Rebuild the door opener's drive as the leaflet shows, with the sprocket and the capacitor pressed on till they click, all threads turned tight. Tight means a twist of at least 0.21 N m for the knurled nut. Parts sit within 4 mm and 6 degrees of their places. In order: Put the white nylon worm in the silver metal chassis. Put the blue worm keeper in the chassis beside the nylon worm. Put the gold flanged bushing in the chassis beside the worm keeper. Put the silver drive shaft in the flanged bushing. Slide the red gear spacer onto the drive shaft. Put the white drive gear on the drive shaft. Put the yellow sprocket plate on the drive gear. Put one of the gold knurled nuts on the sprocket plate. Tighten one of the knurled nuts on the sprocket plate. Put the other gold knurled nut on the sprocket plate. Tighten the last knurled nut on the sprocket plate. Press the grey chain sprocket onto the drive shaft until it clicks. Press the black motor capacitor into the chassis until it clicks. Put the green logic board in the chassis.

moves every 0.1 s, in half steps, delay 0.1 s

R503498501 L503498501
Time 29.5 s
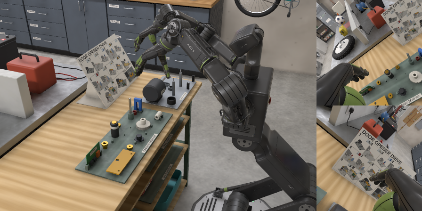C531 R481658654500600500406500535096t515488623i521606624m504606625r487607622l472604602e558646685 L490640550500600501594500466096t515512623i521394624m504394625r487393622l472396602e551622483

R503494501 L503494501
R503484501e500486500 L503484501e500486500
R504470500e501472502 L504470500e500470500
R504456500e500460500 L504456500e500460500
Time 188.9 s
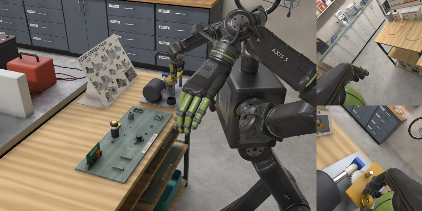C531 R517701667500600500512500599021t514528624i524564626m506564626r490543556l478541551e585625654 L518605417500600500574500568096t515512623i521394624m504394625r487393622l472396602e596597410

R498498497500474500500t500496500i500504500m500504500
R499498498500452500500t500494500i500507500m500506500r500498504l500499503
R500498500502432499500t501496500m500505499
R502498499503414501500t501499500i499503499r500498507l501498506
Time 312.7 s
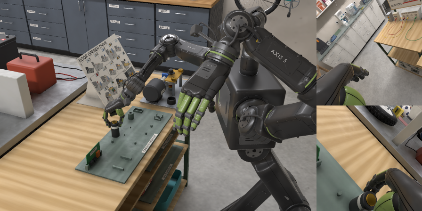C531 R446714574501600501401501513029t515524624i524568625m506568625r490541557l478541552e510642632 L517605417500600500574500568096t515512623i521394624m504394625r487393622l472396602e596597410

R504476502
R508454509
R528442530500496500500
R551442553500492500500
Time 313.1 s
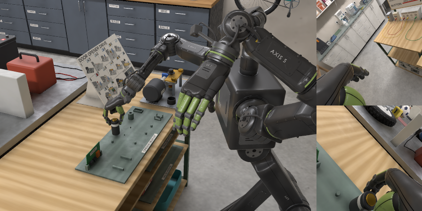C531 R447710574501600501401501513029t515524624i524568625m506568625r490542556l478542551e511640633 L517605416500600500574500568096t515512623i521394624m504394625r487393622l472396602e596597410

R570452573498486501500
R580464586498480501500
R587472591500478500500
R585476589500476500500
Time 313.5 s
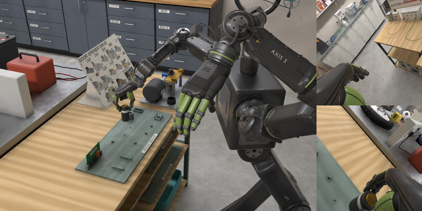C531 R460700588501600500400501503029t515525624i524568625m506568625r490542556l478542551e530639648 L517605417500600500574500568096t515512623i521394624m504394625r487393622l472396602e596597410

R585480589500476500500
R585484589500478500500
R585490589499478498500
R584492590499478498500e638552493
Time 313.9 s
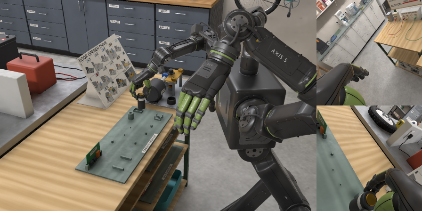C531 R478696607501600500401501486029t515525624i524568625m506568625r490542556l478542551e562646658 L517605417500600500574500568096t515512623i521394624m504394625r487393622l472396602e596597410

R585494592500478500500e625556477
R585498592502478499500e611550470
R584504590501478497500e591538467
R582512587501478497500e578532466
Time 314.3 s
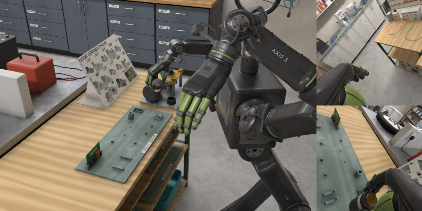C531 R499695629501600499405501468029t514525624i524568625m506568625r490542556l478542551e595659652 L518605417500600500574500568096t515512623i521394624m504394625r487393622l472396602e596597410

R571520580502482499500e561524468
R558530567502488499500e547520473
R537534543501494497500e525514483
R516534520
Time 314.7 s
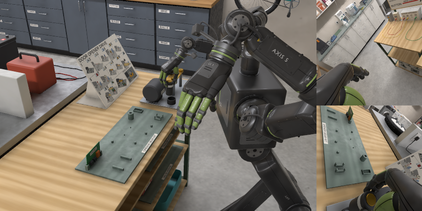C531 R513699643501600499409501458029t514525624i524568625m506568625r490542556l478542551e604664647 L518605417500600500573500568096t515512623i521394624m504394625r487393622l472396602e596597410

R503522505
hold
hold
R497498499
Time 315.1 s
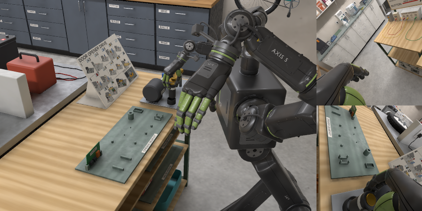C531 R515704646503600499410502457029t514525624i524568625m506568625r490542556l478542551e606665646 L518605417500600500573500568096t515512623i521394624m504394625r487393622l472396602e596597410

hold
R494500499499498498500
R492504498497498499500
R493506497
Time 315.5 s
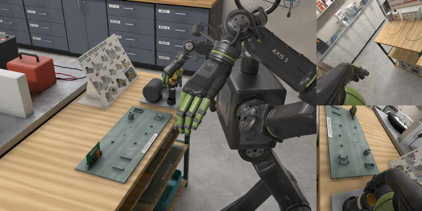C531 R514704646503600498410502456029t514525624i524568625m506568625r490542556l478542551e605664646 L518605417500600500573500568096t515512623i521394624m504394625r487393622l472396602e596597410

R496508498
R499508498
R499508498
R499508498
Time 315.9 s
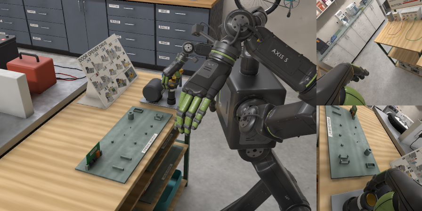C531 R514706646503600498410502456029t514525624i524568625m506568625r490542556l478542551e605665646 L518605417500600500574500568096t515512623i521394624m504394625r487393622l472396602e596597410

R497510499
R497510499
R499508498
R500508500
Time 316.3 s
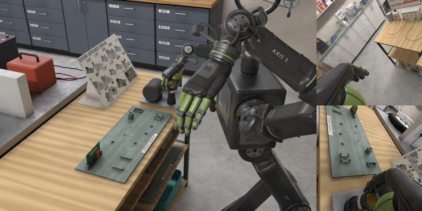C531 R514708645503600498410502456029t514525624i524568625m506568625r490542556l478542551e605665646 L518605417500600500573500568096t515512623i521394624m504394625r487393622l472396602e596597410

R498508501
R498506501
R499498498
hold
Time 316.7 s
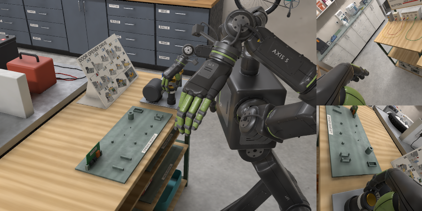C531 R514709645503600498410501456029t514525624i524568625m506569625r490542556l478542551e605665646 L518605417500600500573500568096t515512623i521394624m504394625r487393622l472396602e596597410

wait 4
R498500501
R498504501
R498508501
R500512500
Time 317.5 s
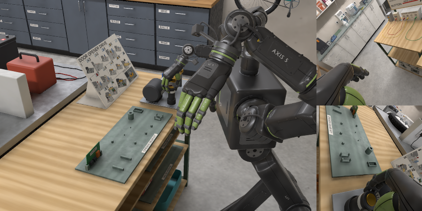C531 R514709645503600498410501456029t514525624i524568625m506569625r490542556l478542551e605665646 L518605417500600500573500568096t515512623i521394624m504394625r487393622l472396602e596597410

R500514500
R500512500
R500512500
R500514500
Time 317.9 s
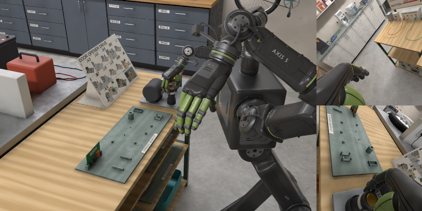C531 R514711645502600498410501456029t514525624i524568625m506569625r490542556l478542551e606665646 L518605417500600500573500568096t515512623i521394624m504394625r487393622l472396602e596597410

R500518500
R500520500
R498524501
R499520503
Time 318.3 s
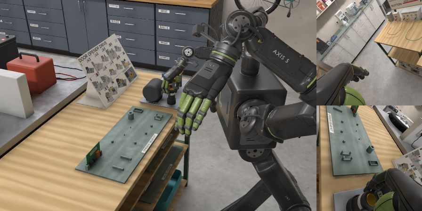C531 R514712645502600498410501456029t514525624i524568625m506568625r490542556l478542551e606665646 L518605416500600500574500568096t515512623i521394624m504394625r487393622l472396602e596597410

R499518503
R499522503501500497500
R499526503
R499500503499500498500
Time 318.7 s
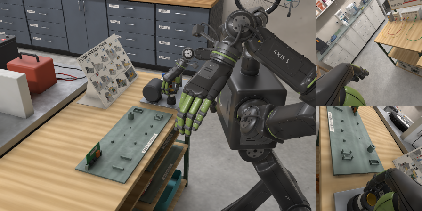C531 R514714645502600498410501456029t514524624i524568625m506568625r490542556l478542551e605665646 L518605416500600500574500568096t515512623i521394624m504394625r487393622l472396602e596597410

hold
hold
hold
hold
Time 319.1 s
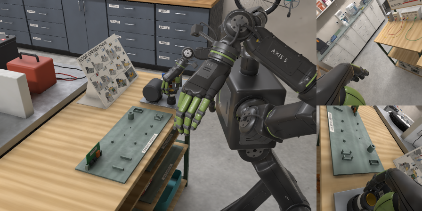C531 R514713645503600497410501456029t515524624i524568625m506568625r490542556l478542551e606664646 L517605417500600500573500568096t515512623i521394624m504394625r487393622l472396602e596597410

hold
R498498501
hold
hold
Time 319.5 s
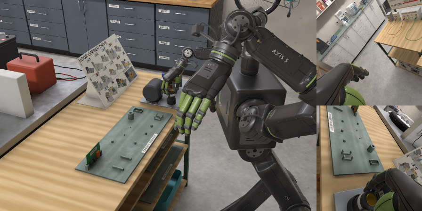C531 R514713645503600497410501456029t515524624i524568625m506568625r490542556l478542551e606664646 L518605417500600500573500568096t515512623i521394624m504394625r487393622l472396602e596597410

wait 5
R500500500t502521494i498489497m500489496r500501500
R501502502502498499500t501506499i500497499m500497499r500501500
Rt500499500i500501500m500501500r500499500
Rt500497500i500503500m500503500r500499500
Rt500495500i500505500m500504500
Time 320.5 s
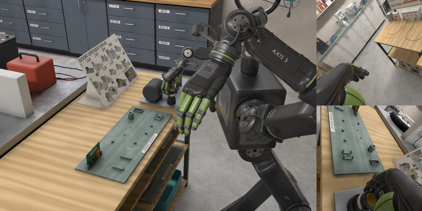C531 R514713645503600498410502456032t515523624i524569625m506570625r490542556l478542551e606664646 L518605417500600500573500568096t515512623i521394624m504394625r487393622l472396602e596597410

Ri500505500m500504500r500499502l500499501
Rr500499506l501498505
Rt500500501i499500500l500498504
Rl501499506
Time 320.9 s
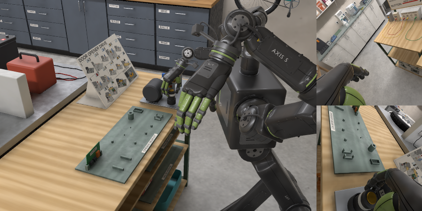C531 R515714646503600498410502456041t515519624i524575626m506575625r490541559l478541553e606664646 L518605417500600500574500568096t515512623i521394624m504394625r487393622l472396602e596597410

Ri500499500m501499500r500500502
R496498498r500500502l501500503
R493500497r500500502
R493500497r500500502l500500501
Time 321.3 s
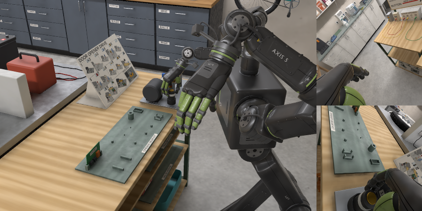C531 R514714645503600498410502456040t515519625i524574625m507574625r490541563l479539558e606664646 L518605417500600500574500568096t515512623i521394624m504394625r487393622l472396602e596597410

Rr500500502
hold
R499498498
R499494498
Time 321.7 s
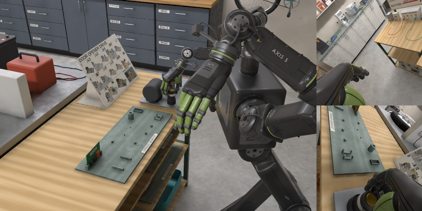C531 R514714645503600498410502456040t515519625i524574625m507574625r490541566l479539559e605664646 L518605417500600500573500568096t515512623i521394624m504394625r487393622l472396602e596597410

R499476498
R497454495
R490436485
R480428470e482490512
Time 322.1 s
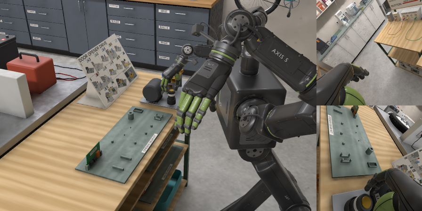C531 R513707645503600498410502456040t515519625i524574625m507574625r490541566l479539559e605663647 L518605417500600500573500568096t515512623i521394624m504394625r487393622l472396602e596597410

R458440442497506499500e465490519
R438456416497512499500e453480527
R429472403500516500500e437472531
R428480399500520500500e422468531
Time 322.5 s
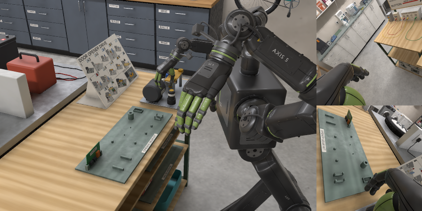C531 R502695629503600498407502463040t515519625i524574625m507574625r490541566l479539559e594658652 L518605417500600500573500568096t515512623i521394624m504394625r487393622l472396602e596597410

R429484400500522500500e409462531
R429488400500524500500e392460526
R428490399500524500500
R429490400498524501500
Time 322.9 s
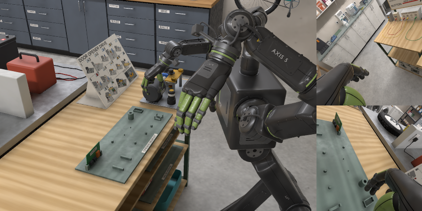C531 R489693610503600499403502477040t515519625i524574625m507574625r490541566l479539559e578652657 L518605417500600500573500568096t515512623i521394624m504394625r487393622l472396602e596597410

R431494399498524501500
R431494399500524500500
R428494399500524500500
R429496400500524500500e353458434
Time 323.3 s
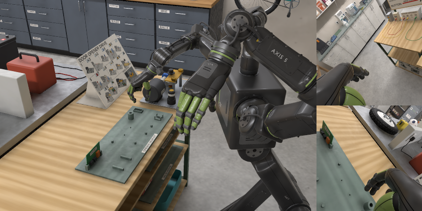C531 R472692587502600499400502496040t515519625i524574625m507574625r490541566l479539559e538639652 L517605417500600500573500568096t515512623i521394624m504394625r487393622l472396602e596597410

R431498399500524500500e364458419
R432500401501524502500
R432500401501524502500
R432500401500522500500
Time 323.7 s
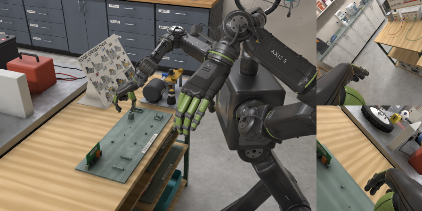C531 R458692568502600500401502512040t515519625i524574625m507574625r490541566l479539559e517633638 L517605417500600500573500568096t515512623i521394624m504394625r487393622l472396602e596598410

R433504403500522500500
R434508404501522502500e427500383
R433510405501522502500e439500375
R434514407501520502500
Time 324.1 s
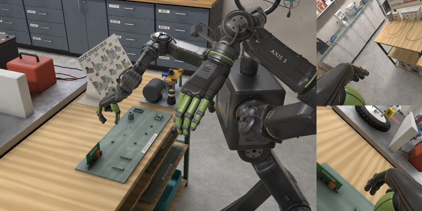C531 R443694547502600500404502529040t515519625i524574625m507574625r490541566l479539559e498632613 L517605416500600500573500568096t515512623i521394624m504394625r487393622l472396602e596597410

R443520418501514502500
R454524432498510501500
R468526457
R481526476
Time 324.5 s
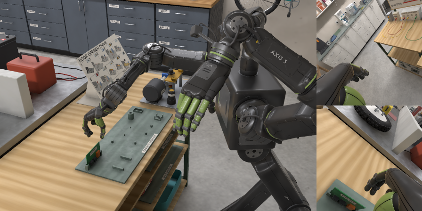C531 R431699529502600500408502539040t515519625i524574625m507574625r490541566l479539559e490637587 L517605416500600500573500568096t515512623i521394624m504394625r487393622l472396602e596597410

R493516493
R498504501
hold
hold
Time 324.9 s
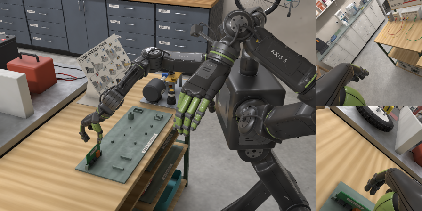C531 R429702528501600500408501538040t515519625i524574625m507574625r490541566l479539559e489639585 L517605417500600500574500568096t515512623i521394624m504394625r487393622l472396602e596597410

hold
hold
R503498505
R506498505
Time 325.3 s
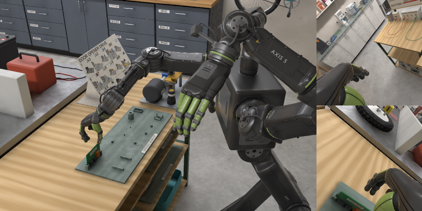C531 R429702528501600500408501538040t515519625i524574625m507574625r490541566l479539559e489639585 L517605416500600500573500568096t515512623i521394624m504394625r487393622l472396602e596597410

R506498505
hold
hold
R501498502t500502500i500498500m500499500
R498508501501500502500t500506500i500489500m500489500
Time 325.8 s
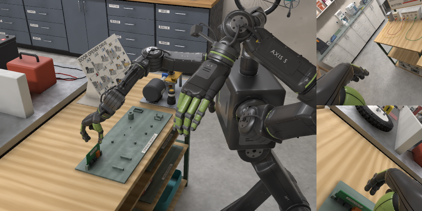C531 R430702528501600500408501538040t515519625i524574625m507574625r490541566l479539559e489639586 L517605416500600500573500568096t515512623i521394624m504394625r487393622l472396602e596597410

R498520501i500492500
R498530501t500506500i500494500m500494500
R499532503t500505500i500497500m500498500
R501530502t500501500i500499500e498512489
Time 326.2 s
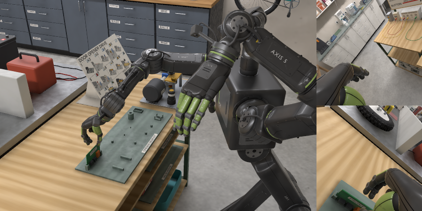C531 R429706528501600501408500538024t515525625i524565626m507564625r490541566l479539559e489641585 L517605416500600500573500568096t515512623i521394624m504394625r487393622l472396602e596597410

R503526501t501507498i499496499m499496499r500500499
R501518502t500503500i500499500m499500500r500499500
R502516503500502500500m500501500
Rr500500501
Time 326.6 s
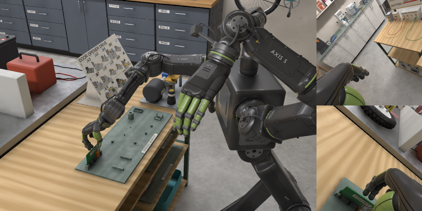C531 R429713528501600501408500538017t515531624i524562625m506562625r490540566l479539559e489644583 L517605416500600500574500568096t515512623i521394624m504394625r487393622l472396602e596597410

hold
hold
Rt500506500i500494500m500495500
hold
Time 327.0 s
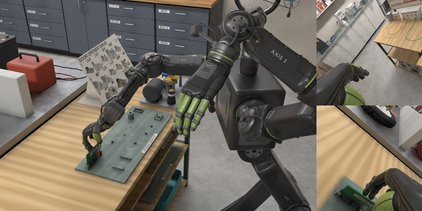C531 R429713528501600501408500539017t515531625i524563626m506563625r490540566l479539559e489644583 L517605416500600500573500568096t515512623i521394624m504394625r487393622l472396602e596597410

Rt500506500i500494500m500495500
Rt500506500i500494500m500495500
Rt500506500i500494500m500495500
Rt500505500m500495500
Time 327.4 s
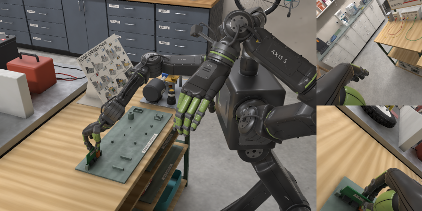C531 R429713528501600501408500539002t515539625i524555626m506556626r490540566l479539559e489644583 L517605416500600500573500568096t515512623i521394624m504394625r487393622l472396602e596597410

Rt500506498i499496498m500498499
Rt501515495i498492497m499495497r500500498l500500498
Rt502522490i497489495m499492495r500500497
Rt503524489i496487494m499490494r500500497l501500497
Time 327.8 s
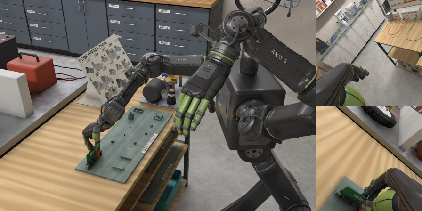C531 R429713528501600501408500539000t515541625i525553626m506554625r490540565l479540558e489644583 L517605416500600500573500568096t515512623i521394624m504394625r487393622l472396602e596597410

Rm499491495r500500497
Rr500500497l501501498
Rr500500497l500500498
hold
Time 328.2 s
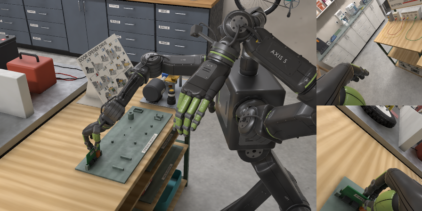C531 R429713528501600501408500539000t515542624i523553626m505554625r490540561l479540555e489644583 L517605416500600500573500568096t515512623i521394624m504394625r487393622l472396602e596597410

Rr500500497l500500498
R502494503
R502476503r500501498l500501498
R502452503
R507428510
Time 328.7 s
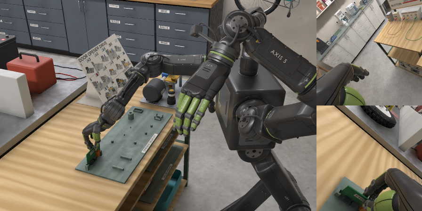C531 R429712528501600501408500539000t515542624i523553626m505554625r491540558l479540553e489644584 L517605416500600500574500568096t515512623i521394624m504394625r487393622l472396602e596597410

R515412519t503522490r499501499l500501499e506448523
R531414545
R549422571
R561438589r500501499
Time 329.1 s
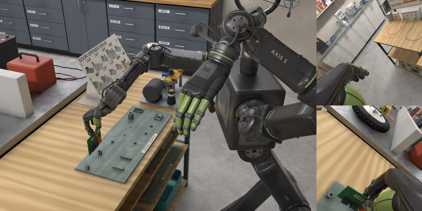C531 R432695533500600501408500539000t514542624i523553626m505554625r490542557l478542551e491634591 L517605416500600500574500568096t515512623i521394624m504394625r487393622l472396602e596597410

R566450596502498499500e539468599
R568460599e548474598
R569468601502500496500e555482598
R569474601e562494598
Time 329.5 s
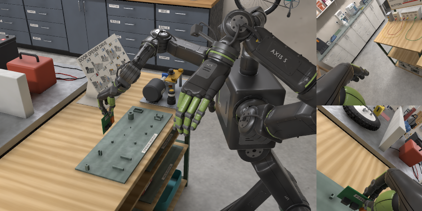C531 R445684552500600501408499538000t514542624i523553626m505554625r490542556l478542551e499627612 L517605417500600500574500568096t515512623i521394624m504394625r487393622l472396602e596597410

R570476602e572496594
R571480604
R571482604501500497500
R570484605
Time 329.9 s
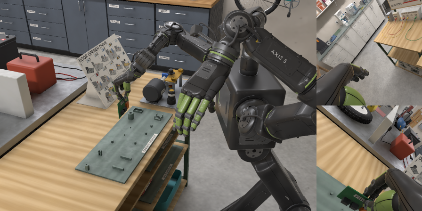C531 R460679574501600502408500538000t514542624i523553626m505554625r490542556l478542551e514626633 L517605416500600500574500568096t515512623i521394624m504394625r487393622l472396602e596597410

R570486605
R571490604502500499500
R570492602503500498500
R570492602
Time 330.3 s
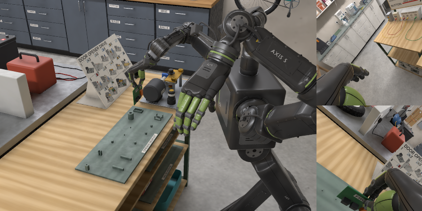C531 R475676596502600502408501538000t514542624i523553626m505554625r490542556l478542551e537634650 L517605417500600500574500568096t515512623i521394624m504394625r487393622l472396602e596597410

R569494601
R567496602
R568498603502500499500e625570502
R567498602e614574490
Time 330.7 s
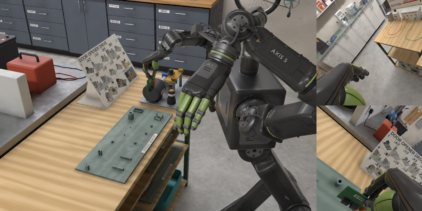C531 R490675618503600503408502538000t514542624i523553626m505554625r490542556l478542551e565646658 L517605417500600500574500568096t515512623i521394624m504394625r487393622l472396602e596597410

R569500601503500498500e602570479
R567502602e592562471
R567506602e583554465
R567508602e572546463
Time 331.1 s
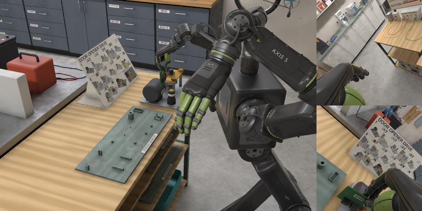C531 R505675640504600504408502538000t514542624i523553626m505554625r490542556l478542551e588661654 L518605417500600500574500568096t515512623i521394624m504394625r487393622l472396602e596597410

R567510602503500498500e561540465
R566512600e551530468
R566516600e538524471
R566520600503500498500e534518475
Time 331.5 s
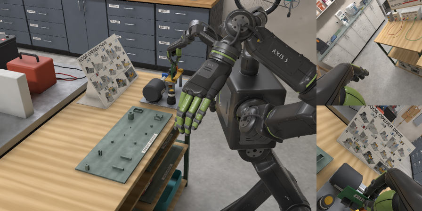C531 R519678661505600504408503538000t514542624i523553626m505554625r490542556l478542551e602670646 L518605417500600500574500568096t515512623i521394624m504394625r487393622l472396602e596597410

R567524597e527512479
R566532596e521514481
R561538592
R550548580503500498500
